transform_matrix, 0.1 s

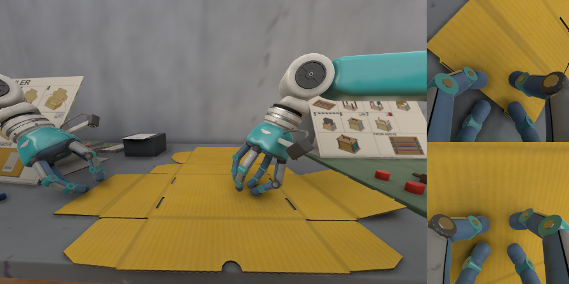R 436 -68 20, 1 41 -91, 70 65 30, 29, tips 0 -20 122, 23 0 123, 0 22 123, -20 0 122. L 441 255 23, 0 -64 -77, -1 -77 64, 30, tips 0 23 123, 22 0 123, 0 -20 122, -23 0 123. Base. Head 0 12. Camera 170 0 163, 98 0 -21, 0 -100 0
right matrix: -0.712 0.703 0.007 0.436 0.643 0.647 0.411 -0.068 0.284 0.297 -0.912 0.020; gripper: 0.029; thumb: 0.000 -0.020 0.122; index: 0.023 0.000 0.123; middle: 0.000 0.022 0.123; ring: -0.020 0.000 0.122
left matrix: 1.000 -0.008 0.003 0.441 -0.004 -0.768 -0.641 0.255 0.008 0.641 -0.768 0.023; gripper: 0.030; thumb: 0.000 0.023 0.123; index: 0.022 0.000 0.123; middle: 0.000 -0.020 0.122; ring: -0.023 0.000 0.123
base: 0.000 0.000 0.000
head: -0.001 0.208

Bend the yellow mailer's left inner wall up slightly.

right matrix: -0.698 0.716 0.005 0.435 0.654 0.635 0.410 -0.069 0.291 0.290 -0.912 0.008; gripper: 0.047; thumb: 0.000 -0.038 0.127; ring: -0.034 0.000 0.126
left matrix: 1.000 -0.015 -0.003 0.443 -0.013 -0.767 -0.641 0.248 0.007 0.641 -0.767 0.021; gripper: 0.035; thumb: 0.000 0.023 0.124; middle: 0.000 -0.025 0.124; ring: -0.023 0.000 0.124
